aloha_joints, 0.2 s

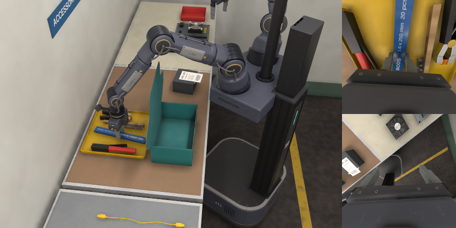R joints -5 11 4 110 -23 64 20, 390 -216 290, 0 0 -100, 0 -100 0, 110. L joints 46 50 -14 75 -1 40 -32, 362 610 19, 0 0 -100, 36 -93 0, 31. Torso joints 588. Base. Camera -561 1369 1199, 47 -58 -67, -78 -63 0
[0.800, 0.864, -0.252, 1.312, -0.013, 0.692, -0.562, 0.29, -0.080, 0.195, 0.065, 1.925, -0.403, 1.109, 0.342, 1.00, 0.588, 0.000, 0.000, 0.000]

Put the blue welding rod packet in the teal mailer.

[0.792, 0.837, -0.256, 1.322, -0.017, 0.711, -0.559, 0.26, -0.080, 0.194, 0.065, 1.926, -0.403, 1.109, 0.341, 1.00, 0.589, 0.000, 0.000, 0.000]
